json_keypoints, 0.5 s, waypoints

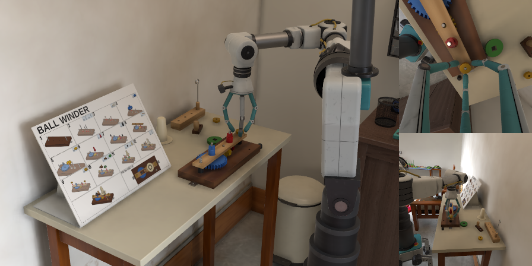R 354 -360 77, 0 0 -100, 27 -96 0, 37, tips 0 -25 199, 21 12 200, -21 13 200. Base. Camera 63 1324 869, 23 -88 -43, -97 -25 1
{"arm": {"points": [354.0, -360.1, 196.5, 346.3, -332.9, 76.5, 361.5, -387.8, 76.6], "thumb": [0.0, -25.2, 199.5], "index": [21.4, 12.2, 199.7], "middle": [-21.4, 12.7, 199.6]}, "base": [0.0, 0.0, 0.000]}

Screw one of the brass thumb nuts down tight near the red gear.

{"arm": {"points": [353.3, -360.5, 195.8, 326.1, -359.6, 75.8, 380.5, -361.4, 75.9], "thumb": [0.0, -22.7, 199.5], "index": [19.0, 10.7, 199.7], "middle": [-19.4, 11.3, 199.5]}, "base": [-0.1, 0.0, 0.000]}
